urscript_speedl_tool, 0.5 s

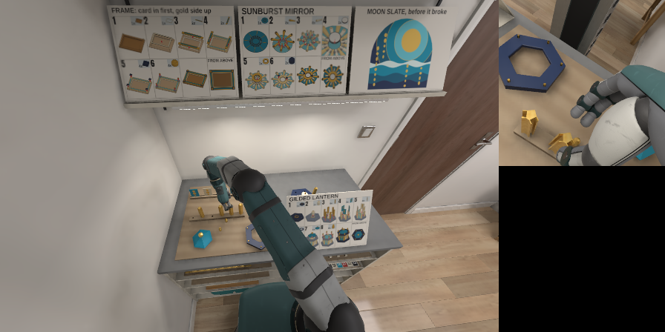R -104 729 518, 21 94 27, 11 25 -96, 35, tips 15 22 124, 24 72 126, 6 72 125. Base. Camera 1706, 0 68 74, 100 0 0

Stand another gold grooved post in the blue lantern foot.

speedl(in_tool([-0.021, 0.022, 0.086, 0.00, 0.00, 0.00]), a=5)
rq_move(177)
set_thumb([0.000, 0.004, 0.000])
set_index([0.000, -0.003, 0.000])
set_middle([0.000, -0.002, 0.000])
set_base([0.000, 0.000, 0.000])
